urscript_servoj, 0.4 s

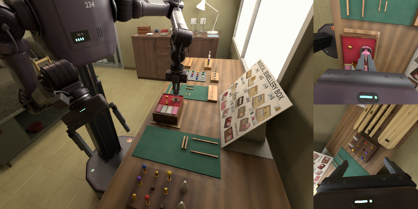R joints -15 5 -9 138 9 -88 29, 439 -181 230, 56 7 -82, -36 -88 -32, 110. L joints 75 74 -100 121 -71 -16 68, 343 299 114, 0 0 -100, 92 39 0, 8. Torso joints 780. Base. Camera 738 -291 550, -55 59 -59, 76 65 -5
servoj([-0.2667, 0.0785, -0.1608, 2.4166, 0.1581, -1.5374, 0.5000]) # right
rq_move(0) # right
servoj([1.3124, 1.2874, -1.7425, 2.1145, -1.2394, -0.2769, 1.1873]) # left
rq_move(236) # left
set_torso([0.780])
set_base([0.000, 0.000, 0.0000])

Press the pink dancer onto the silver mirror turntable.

servoj([-0.2634, 0.0802, -0.1625, 2.4140, 0.1581, -1.5387, 0.5026]) # right
servoj([1.3017, 1.2838, -1.7471, 2.1024, -1.2243, -0.2828, 1.1761]) # left
rq_move(242) # left
set_base([0.000, 0.000, 0.0004])
